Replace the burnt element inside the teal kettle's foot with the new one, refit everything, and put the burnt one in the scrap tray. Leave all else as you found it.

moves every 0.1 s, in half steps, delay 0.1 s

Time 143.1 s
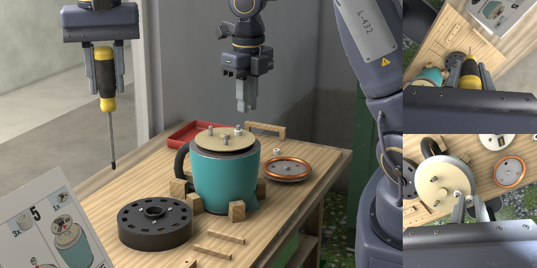C522 R521613556499600499575501566017e585515535 L460575472501600499401501489029e537516458

R562498589
R564498590
R561498587
R561500587e522496535
R561508587
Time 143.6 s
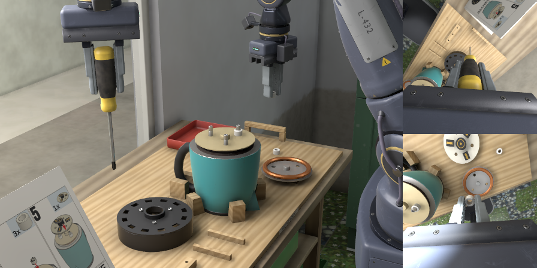C522 R537613580499600499575501566017e594512548 L460575472501600499401501489029e537516458

R559520586
R553540575
R546560565
R533580544
R522596529
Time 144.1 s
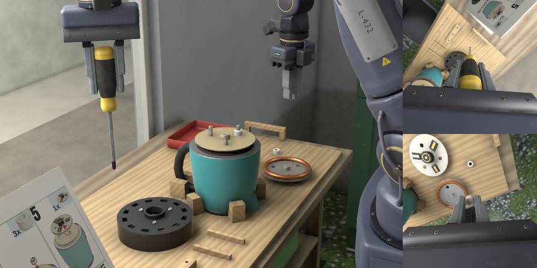C522 R552627602500600499575501566017e592515561 L460575472501600499401501489029e537516458

R512604514
R504602504
R503600500
R501592499
R501572499
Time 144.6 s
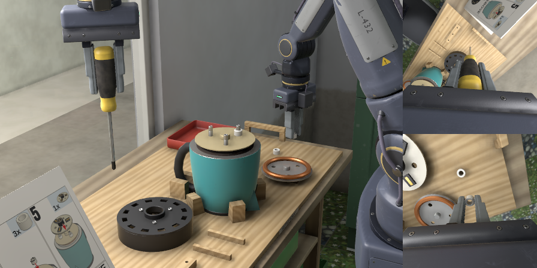C522 R553652604500600499575500566017e580526570 L460575472501600499401501489029e537516458

R501550499
R501530499
R501518499500500500513
R501508499
hold
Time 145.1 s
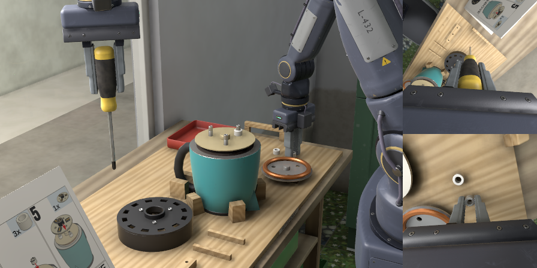C522 R553663604500600500575500566017e574535575 L460575472501600499401501489029e537516458

hold
hold
hold
hold
hold
R503480500
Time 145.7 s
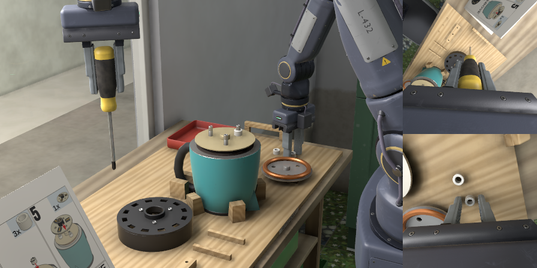C522 R553663603500600500575500566030e574535575 L460575472501600499401501489029e537516458

R503458500
R501432499e523460467
R501416499
R500404500
R500402500
